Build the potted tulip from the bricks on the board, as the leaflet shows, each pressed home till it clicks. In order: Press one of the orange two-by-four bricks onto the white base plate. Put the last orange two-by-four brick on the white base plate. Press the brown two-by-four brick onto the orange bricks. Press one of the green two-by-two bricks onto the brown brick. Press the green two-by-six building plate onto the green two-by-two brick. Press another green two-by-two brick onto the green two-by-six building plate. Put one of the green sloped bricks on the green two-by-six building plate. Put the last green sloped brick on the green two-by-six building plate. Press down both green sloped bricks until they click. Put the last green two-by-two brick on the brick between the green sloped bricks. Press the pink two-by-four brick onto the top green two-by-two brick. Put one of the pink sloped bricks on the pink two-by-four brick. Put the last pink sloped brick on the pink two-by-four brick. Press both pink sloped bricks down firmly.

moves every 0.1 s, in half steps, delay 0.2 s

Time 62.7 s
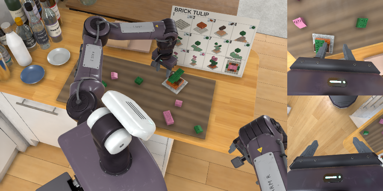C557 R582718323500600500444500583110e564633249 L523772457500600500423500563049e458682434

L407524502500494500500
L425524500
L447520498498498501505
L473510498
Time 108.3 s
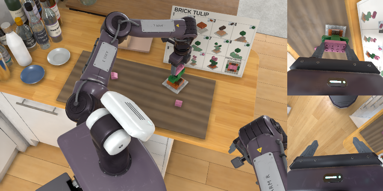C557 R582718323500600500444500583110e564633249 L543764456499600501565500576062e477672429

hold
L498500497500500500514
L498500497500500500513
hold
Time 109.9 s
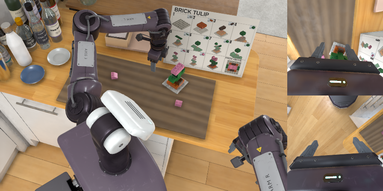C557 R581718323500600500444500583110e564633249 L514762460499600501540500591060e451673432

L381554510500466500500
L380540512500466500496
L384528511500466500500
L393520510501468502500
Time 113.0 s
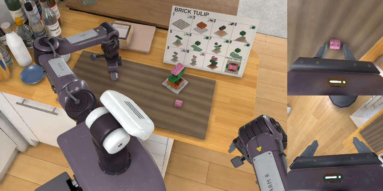C557 R582718323500600500444500583110e564633249 L465790467500600500491500600049e413694421

hold
L499498498
hold
hold
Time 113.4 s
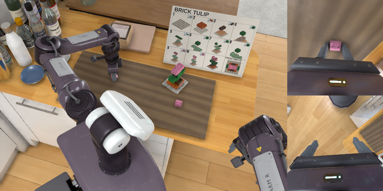C557 R582718323500600500444500583110e564633249 L465792467500600500491500600035e414694421

L501494497
L501476497
L503458498500504500500
L523452495500522500500
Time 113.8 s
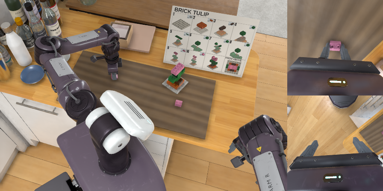C557 R582718323500600500444500583110e564633249 L465791467500600500491500600031e414694421

L550452493500542500500
L579454491500564500500
L600456490500582500500
L606456488498588501500
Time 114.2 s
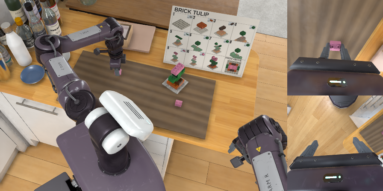C557 R581718323500600500444500583110e564633249 L472781466500600500514500599031e415693422

L606454488498588501500
L603450487500588500500
L603446487502590499500e589458522
L605446486499590498500e597444515
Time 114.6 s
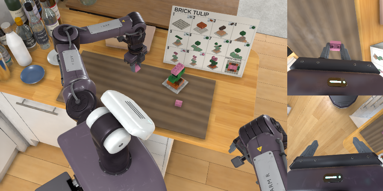C557 R582718323500600500444500583110e564633249 L496771464499600500573501568031e431688430

L604446489499588498500e603442506
L604454489500588500500e605452498
L604460489502588499500e608462491
L600472490502586499500
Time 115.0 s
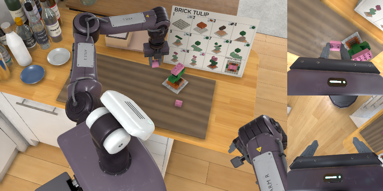C557 R582718323500600500444500583110e564633249 L519760462499600500600501507031e451677433

L592484489500580500500
L574494489499564498500
L551498491501544497500
L523498495502524499500
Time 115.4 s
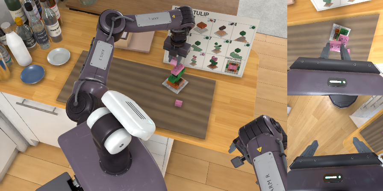C557 R582718323500600500444500583110e564633249 L541755460499600500585501447031e473671429

hold
hold
hold
hold
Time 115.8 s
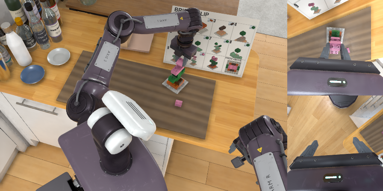C557 R582718323500600500444500583110e564633249 L545755459499600501576501435031e480670427

hold
hold
L498500497
hold
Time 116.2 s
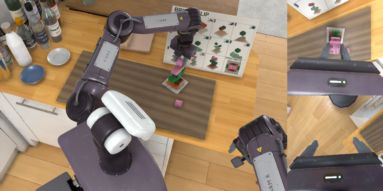C557 R582718323500600500444500583110e564633249 L545755459499600501576501435031e480670427

hold
hold
L498508497
L498516497499500498500
L499514498
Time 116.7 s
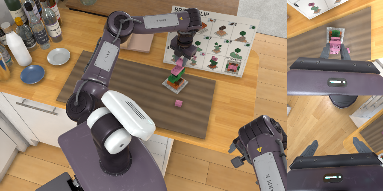C557 R582718323500600500444500583110e564633249 L545755459499600501576501435031e479670427

L499508498
L498504497
hold
L498500497
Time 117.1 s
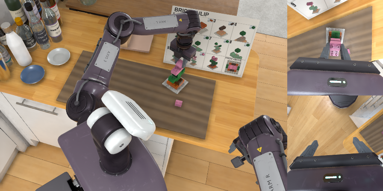C557 R582718323500600500444500583110e564633249 L545759459500600500576500435031e479672428

L499502498
L499506498
L498512497
L498516497
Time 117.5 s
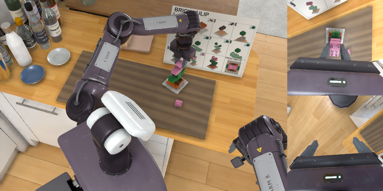C557 R582718323500600500444500583110e564633249 L545759459500600500576500435031e479672428

L498516497
L498512497
hold
L498506497
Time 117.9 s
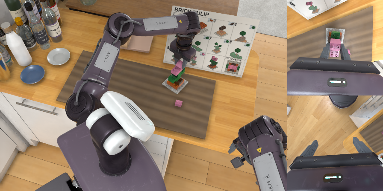C557 R582718323500600500444500583110e564633249 L545760459500600500576500435031e480673428

L498502497
L498500497
hold
L498500497
hold
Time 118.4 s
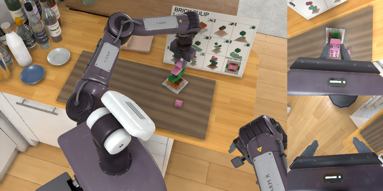C557 R582718323500600500444500583110e564633249 L546760459500600500576500435031e480672428

L498500497500500500514
L498500497500500500513
hold
hold
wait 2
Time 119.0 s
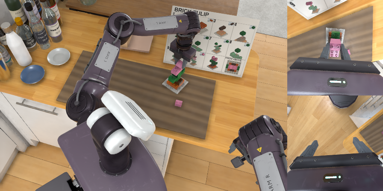C557 R582718323500600500444500583110e564633249 L545760459500600500576500435031e479672428

L498494497
L498470497
L498448497
L498450489
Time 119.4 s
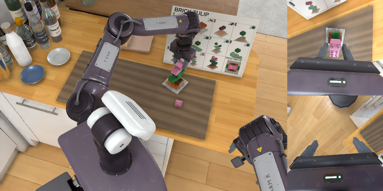C557 R582718323500600500444500583110e564633249 L545760459500600500576500435044e479672428

L498468478500500500507
L499482468
L500490462500500500512
L499496461e498488497
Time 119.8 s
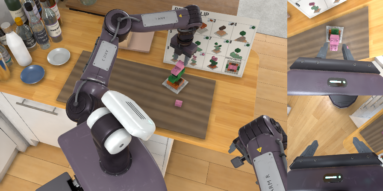C557 R582718323500600500444500583110e564633249 L545751457500600500576500435044e478668427

L498500459498500501507e500488496
L498504459e501494497
L498508459500498500504
L498512459
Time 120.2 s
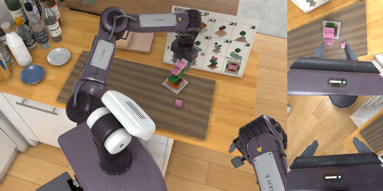C557 R582718323500600500444500583110e564633249 L545750449500600500576500435060e475666427

L498518459500500500505
L498524459
L498532459500500500504
L499548461
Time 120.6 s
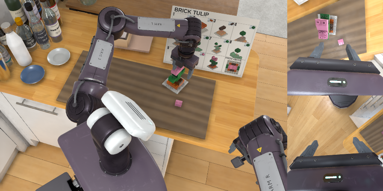C557 R582718323500600500444500583110e564633249 L545753441500600500576500435069e474667428

L499562461500500500504
L497570462
L498572463
L498570471
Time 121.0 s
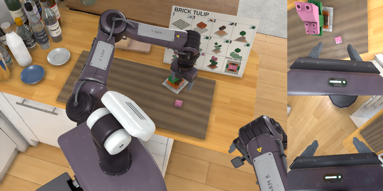C557 R582718323500600500444500583110e564633249 L545763432500600500576500435077e474671429

L498560478
L497534488
L497508495499500498506
L499498498e510496496
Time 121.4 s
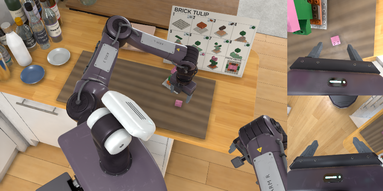C557 R582718323500600500444500583110e564633249 L545779426500600500576500435077e478678430

hold
hold
L499498498500500500506
L499498498500500500497
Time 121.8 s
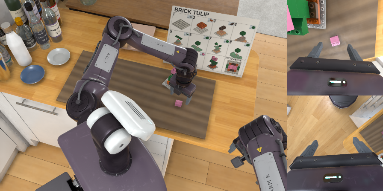C557 R582718323500600500444500583110e564633249 L545780426500600500576500435077e478678430

hold
hold
L496500498503516501496
L497500499503532501489
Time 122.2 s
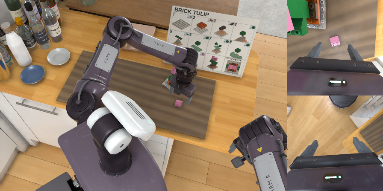C557 R582718323500600500444500583110e564633249 L545780426500600499576500435080e478678430

L499500498500548500500
L499500498500562500493
L499502498500568500500
L499502498500572500492e501510502
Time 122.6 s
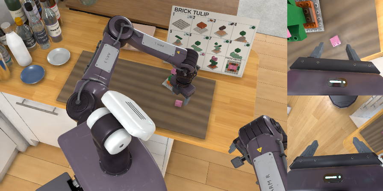C557 R582718323500600500444500583110e564633249 L545780426500600500560501420069e479677429

L497502499500574500500
L496504498500572500495
L499502498500564500500e503508501
L499506498500552500500
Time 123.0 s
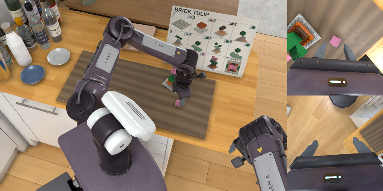C557 R582718323500600500444500583110e564633249 L545781426500600501510501400054e479677429

L497522499500530500500
L499534498
L498538497
L499530498
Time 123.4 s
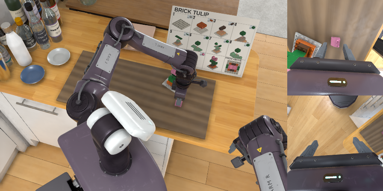C557 R582718323500600500444500583110e564633249 L545784426500600501472501404049e479679429

L499522498
L499514498500500500468
hold
hold
